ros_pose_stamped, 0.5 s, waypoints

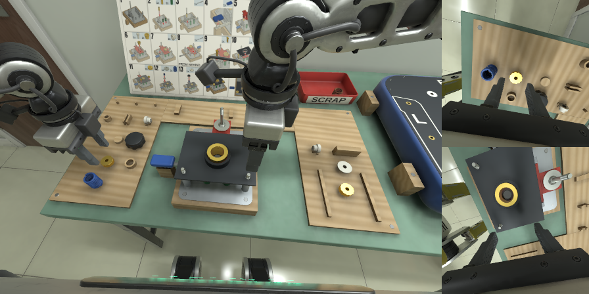R 319 -53 141, 0 -1 -100, 99 -12 0, 72. L 354 295 57, 0 0 -100, 100 -7 0, 41. Base. Head 2 55. Camera 112 2 432, 57 2 -82, 3 -100 0
right_pose: {position: {x: 0.3186, y: -0.0526, z: 0.1411}, orientation: {x: 0.750, y: 0.662, z: -0.001, w: 0.003}}
right_gripper: {position: 0.0722}
left_pose: {position: {x: 0.3544, y: 0.2954, z: 0.0572}, orientation: {x: -0.732, y: -0.681, z: 0.002, w: 0.000}}
left_gripper: {position: 0.0414}
base: {forward: 0.0000, left: 0.0000, turn_left: 0.000}
head: {pan: 0.028, tilt: 0.960}

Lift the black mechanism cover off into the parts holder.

right_pose: {position: {x: 0.3246, y: 0.0151, z: 0.1096}, orientation: {x: 0.731, y: 0.683, z: 0.000, w: 0.000}}
left_pose: {position: {x: 0.3544, y: 0.2955, z: 0.0568}, orientation: {x: -0.732, y: -0.682, z: 0.002, w: 0.000}}
base: {forward: 0.0001, left: 0.0000, turn_left: 0.000}
head: {pan: 0.030, tilt: 0.958}
